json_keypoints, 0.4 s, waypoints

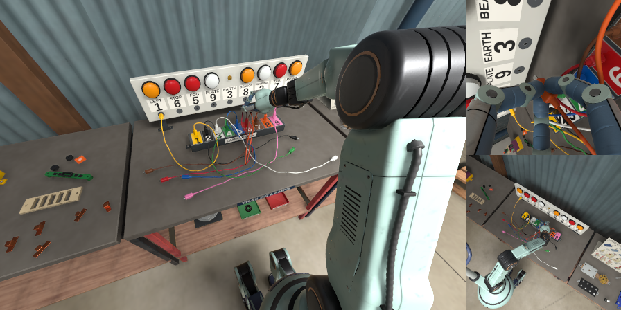R 630 -68 158, 73 38 -57, -67 18 -72, 5, tips 0 -7 144, 11 4 144, -12 4 144. Base. Head -18 50. Camera 54 186 567, 61 -20 -76, -31 -95 0
{"arm": {"points": [542.8, -113.6, 227.1, 638.3, -70.1, 167.6, 621.4, -65.4, 149.3], "thumb": [0.0, -7.5, 143.5], "index": [10.8, 3.8, 144.5], "middle": [-12.5, 4.1, 144.3]}, "base": [0.0, 0.0, 0.000], "head": [-0.319, 0.867]}

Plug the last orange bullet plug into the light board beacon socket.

{"arm": {"points": [596.0, -148.7, 197.9, 701.1, -117.7, 145.6, 678.6, -104.8, 120.6], "thumb": [0.0, 10.5, 131.5], "index": [-17.2, -10.2, 123.5], "middle": [15.5, -8.9, 124.3]}, "base": [0.2, 0.0, 0.000], "head": [-0.317, 0.866]}
